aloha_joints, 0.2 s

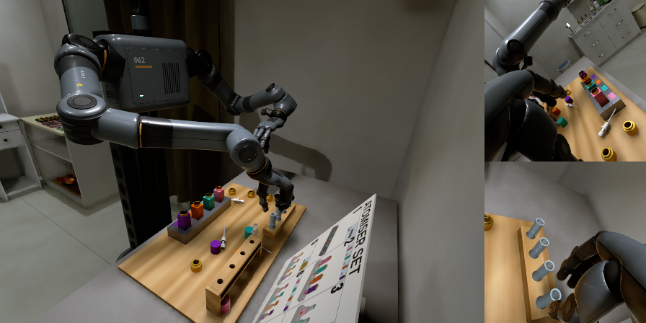R joints 58 33 -66 81 70 -46 -6, 632 17 106, 0 0 -100, 49 87 0, 27, tips 17 25 124, 25 68 125, 6 68 124, -13 40 67. L joints 0 47 0 120 98 -77 -56, 447 193 181, 5 -34 -94, -12 93 -35, 96, tips 17 13 122, 29 -106 123, 6 -107 125, -18 -107 121. Torso joints 705. Camera 925 -482 493, -58 70 -40, 76 65 4
[0.004, 0.814, -0.003, 2.098, 1.718, -1.350, -0.980, 1.00, 0.017, 0.013, 0.122, 0.029, -0.106, 0.123, 0.006, -0.107, 0.125, -0.018, -0.107, 0.121, 1.010, 0.580, -1.153, 1.417, 1.229, -0.808, -0.109, 0.28, 0.017, 0.025, 0.124, 0.025, 0.068, 0.125, 0.006, 0.068, 0.124, -0.013, 0.040, 0.067, 0.705]

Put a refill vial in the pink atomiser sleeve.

[0.004, 0.813, -0.003, 2.098, 1.719, -1.350, -0.980, 1.00, 0.017, 0.013, 0.122, 0.029, -0.106, 0.123, 0.006, -0.107, 0.125, -0.018, -0.107, 0.121, 1.007, 0.575, -1.156, 1.416, 1.198, -0.800, -0.073, 0.28, 0.017, 0.025, 0.124, 0.025, 0.069, 0.125, 0.006, 0.069, 0.125, -0.013, 0.040, 0.067, 0.705]
